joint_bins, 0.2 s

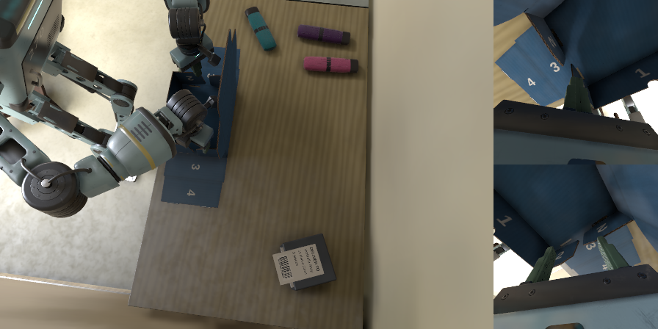R joints 113 35 -92 91 89 -86 -16, 533 -174 83, -9 2 -100, 95 -31 -9, 72. L joints 107 20 -85 96 78 -92 37, 489 46 89, 0 1 -100, -63 -77 -1, 0. Torso joints 369. Base. Camera 757 -500 986, -7 31 -95, 98 21 0

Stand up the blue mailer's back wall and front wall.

128 126 128 124 129 123 99 168 126 125 127 120 126 131 124 1 128 128 128 128
